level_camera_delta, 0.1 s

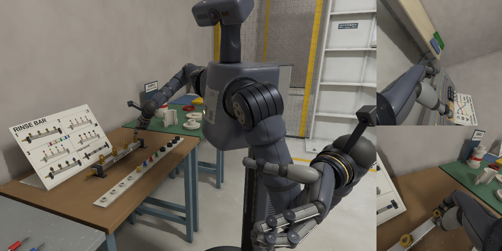R -313 478 1263, -42 90 -10, -17 3 99, 4, tips 15 32 125, 16 57 125, 6 45 63, -10 43 56, -22 42 51. L 93 213 302, -100 -5 5, 7 -33 94, 96, tips 15 12 123, 21 -106 124, 4 -106 125, -13 -107 122, -28 -104 102. Base. Camera 575, -1 33 94, 100 3 0

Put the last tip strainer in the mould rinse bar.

R500498500500500499503t500498500i499504500m500500500r500500500l500500500 L499500500 B500500500
